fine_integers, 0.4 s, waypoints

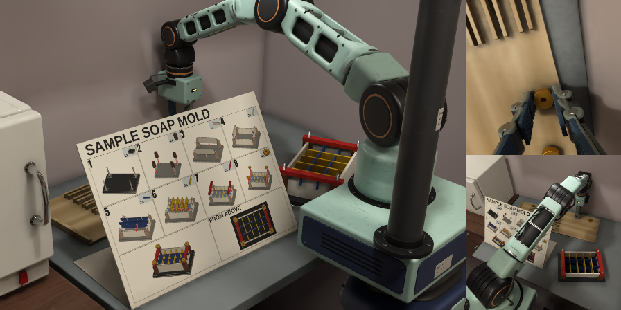R 698 -105 31, 0 0 -100, 100 6 0, 26. Base. Camera -543 996 796, 62 -65 -43, -71 -70 3
69783,-10540,3112,-21482,-22858,12,2574,0,0,0

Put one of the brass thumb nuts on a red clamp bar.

69785,-10539,3910,-21484,-22856,5,1528,6,-7,0
